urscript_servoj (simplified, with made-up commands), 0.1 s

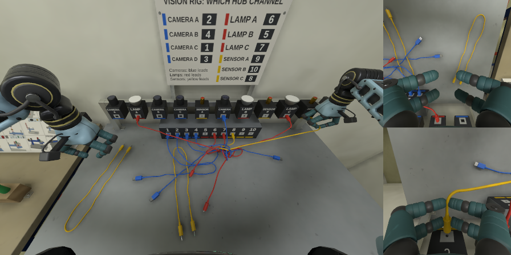R joints 89 58 -83 45 -95 94 77, 531 -548 160, 0 0 -100, 0 100 0, 0, tips 19 -8 108, 19 8 108, -19 11 108, -19 -12 108. L joints 84 80 -64 131 -77 106 142, 345 287 236, -1 0 -100, 0 100 0, 25, tips 19 21 109, 19 -21 109, -19 -21 109, -19 21 109. Torso joints 737. Base. Head 0 47. Camera 133 0 577, 68 0 -73, 0 -100 0
right: servoj([1.5491, 1.0098, -1.4505, 0.7899, -1.6537, 1.6336, 1.3455])
right: rq_move(255)
right: set_thumb([0.019, -0.008, 0.108])
right: set_index([0.019, 0.008, 0.108])
right: set_middle([-0.019, 0.011, 0.108])
right: set_ring([-0.019, -0.012, 0.108])
left: servoj([1.4599, 1.3924, -1.1151, 2.2847, -1.3504, 1.8459, 2.4867])
left: rq_move(197)
left: set_thumb([0.019, 0.021, 0.109])
left: set_index([0.019, -0.021, 0.109])
left: set_middle([-0.019, -0.021, 0.109])
left: set_ring([-0.019, 0.021, 0.109])
set_torso([0.737])
set_base([0.000, 0.000, 0.0000])
set_head([0.0001, 0.8151])

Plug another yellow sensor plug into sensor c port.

right: servoj([1.5539, 0.9697, -1.4521, 0.7297, -1.6610, 1.6299, 1.3250])
right: set_thumb([0.019, 0.005, 0.098])
right: set_index([0.019, -0.010, 0.092])
right: set_middle([-0.019, -0.005, 0.094])
right: set_ring([-0.019, 0.005, 0.093])
left: servoj([1.4598, 1.3917, -1.1154, 2.2837, -1.3505, 1.8460, 2.4866])
left: rq_move(196)
left: set_ring([-0.019, 0.020, 0.109])
set_base([0.000, 0.000, 0.0001])
